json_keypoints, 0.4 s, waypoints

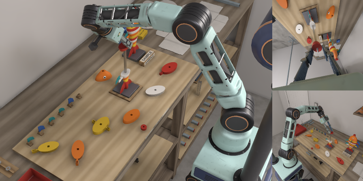R 554 -114 291, 0 -64 -77, 100 -1 1, 38. Base. Camera -76 821 1121, 37 -61 -70, -85 -52 0
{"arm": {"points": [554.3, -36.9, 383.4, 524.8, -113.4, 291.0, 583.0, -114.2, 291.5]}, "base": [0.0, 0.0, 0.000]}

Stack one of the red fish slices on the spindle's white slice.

{"arm": {"points": [554.9, -36.4, 312.4, 527.7, -112.9, 220.0, 581.4, -113.6, 220.4]}, "base": [-0.1, 0.1, 0.000]}
